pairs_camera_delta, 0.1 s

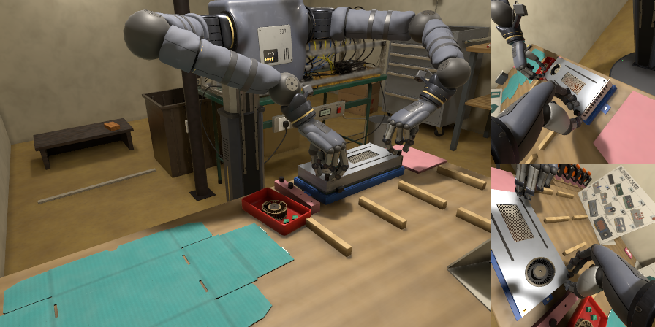R 193 22 852, 3 90 43, 87 18 -45, 21, tips 15 29 125, 24 65 125, 6 64 125, -10 41 64, -21 40 57. L 414 -41 961, 5 90 43, 99 -11 12, 21, tips 16 -29 124, 24 -64 126, 6 -64 125, -10 -41 63, -22 -39 57. Base. Camera 468, -4 -90 -43

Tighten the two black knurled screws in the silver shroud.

R: position x=+1 y=+0 z=-2 rotation rx=-0.3 ry=-12.5 rz=-6.3 thumb thumb_x=+0 thumb_y=+0 thumb_z=+0 index index_x=+0 index_y=+0 index_z=+0 middle middle_x=+0 middle_y=+0 middle_z=+0 ring ring_x=+0 ring_y=-1 ring_z=+1 little little_x=+0 little_y=+0 little_z=+1 | L: position x=+0 y=+0 z=+0 rotation rx=-0.9 ry=-12.8 rz=-5.6 grip=+1 thumb thumb_x=+0 thumb_y=+0 thumb_z=+0 index index_x=+0 index_y=+0 index_z=+0 middle middle_x=+0 middle_y=+0 middle_z=+0 ring ring_x=+0 ring_y=+0 ring_z=+2 little little_x=+1 little_y=+0 little_z=+1 | base forward=+0 left=+0 turn_left=+0.0
